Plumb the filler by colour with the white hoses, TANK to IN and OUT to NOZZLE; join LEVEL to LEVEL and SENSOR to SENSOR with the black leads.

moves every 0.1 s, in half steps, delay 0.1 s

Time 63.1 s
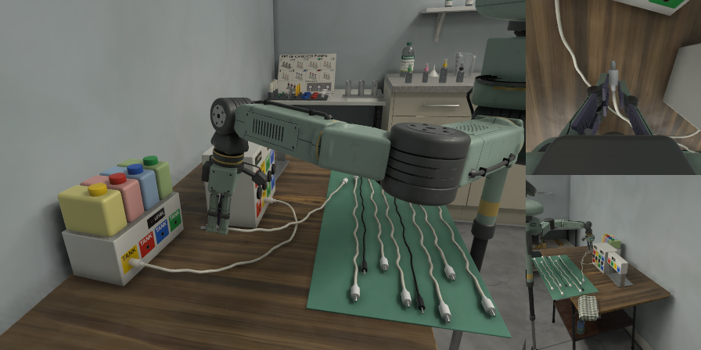C522 R469595422480598503516500599015e548540359

R431530520500524500500
R431536522500512500500
R435532522500504502500e464516551
R447524520e468508547
R459516517
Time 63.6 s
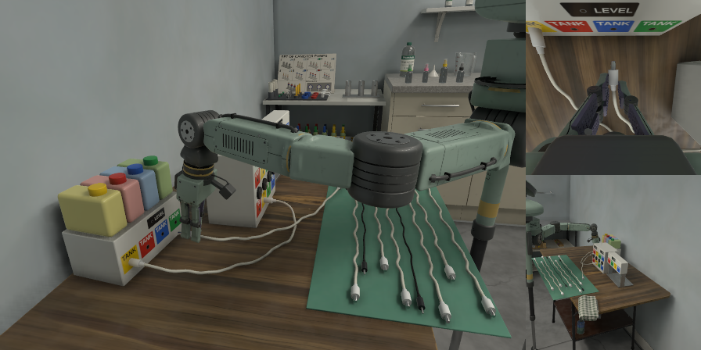C522 R453602427481598507534500594015e539545371

R478510509
hold
hold
hold
hold
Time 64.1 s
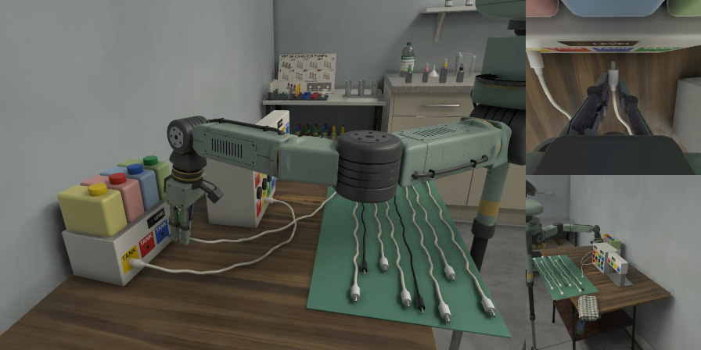C522 R447604429480598507534500594015e535547376

R498500500
hold
hold
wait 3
R490498502500502498500
R480498505498504496500
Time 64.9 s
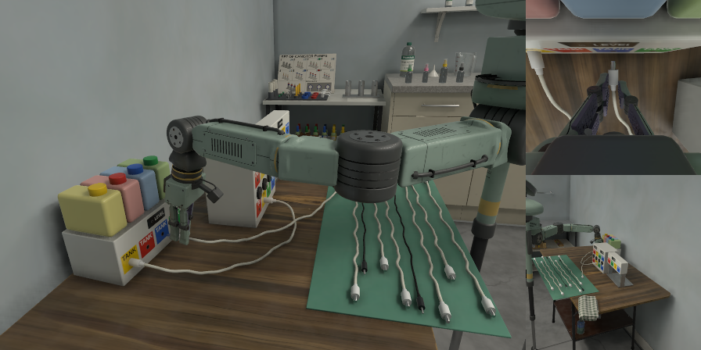C522 R447604429480598507534500594015e535547376

R480498507
R482500507
R468500511
R455502514
R472502509
